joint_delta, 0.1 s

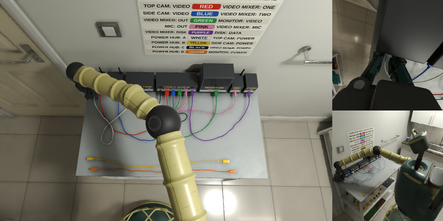R joints 102 -9 58 56 -60 -70 59, 856 247 45, 0 -1 -100, -5 -100 1, 19. Torso joints 611. Base. Camera 371 -114 1119, 33 -1 -94, -4 -100 0

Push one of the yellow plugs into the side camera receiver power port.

R504501499505499502504509
